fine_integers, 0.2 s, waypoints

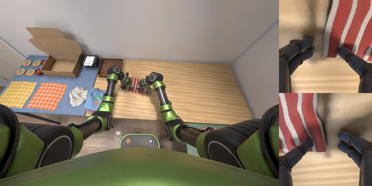R 525 -34 18, 1 4 -100, -20 -98 -4, 44, tips 0 -31 145, 12 30 147, -12 30 147. L 553 103 17, 1 -3 -100, -19 -98 3, 44, tips 0 30 145, 12 -31 146, -12 -30 146. Base. Head 0 63. Camera 94 0 829, 45 0 -89, 0 -100 0
52538,-3433,1801,-30880,3086,-54,4380,0,-3108,14539,1151,2977,14674,-1152,2989,14655,55268,10310,1729,30968,-3047,133,4367,0,3041,14495,1152,-3056,14641,-1152,-3014,14618,0,0,0,6,10989

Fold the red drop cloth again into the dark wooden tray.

52648,-3417,1296,-30882,3079,12,4388,0,-3185,14583,1152,2961,14691,-1152,3000,14648,55239,10326,1169,30987,-3035,66,4417,0,3165,14540,1152,-3029,14662,-1152,-3040,14684,-2,-2,-2,12,10989
